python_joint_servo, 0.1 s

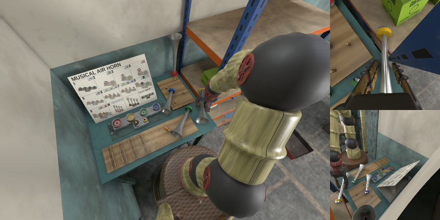R joints 35 -13 40 120 5 16 -9, 387 -244 40, 25 -15 -96, -51 -86 0, 46. Torso joints 99. Camera 36 163 775, 47 -20 -86, -39 -92 0
arm.servo_j([0.616, -0.223, 0.691, 2.092, 0.085, 0.287, -0.157])
arm.gripper.move(0.046)
torso.move(0.099)

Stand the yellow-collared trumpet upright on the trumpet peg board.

arm.gripper.move(0.014)
